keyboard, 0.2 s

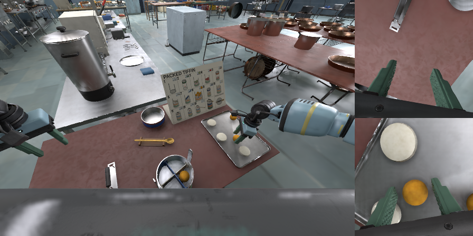R 322 552 348, -18 98 -2, 26 7 96, 56. L -399 342 180, 0 100 0, -77 0 -63, 56. Base. Head 0 49. Camera 588, 0 75 66, 100 0 0

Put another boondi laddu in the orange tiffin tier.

R> f4
